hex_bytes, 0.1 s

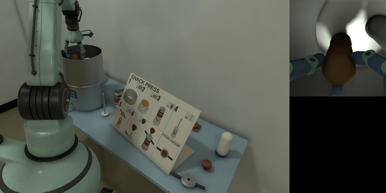R -364 440 1037, -5 100 4, -6 4 -100, 43, tips 0 -28 145, 28 14 146, -25 15 147. Base. Camera 727, 2 56 83, 100 -4 0

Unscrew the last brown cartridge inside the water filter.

800800800800800800AAA8007F18028008008007F1808802800800800
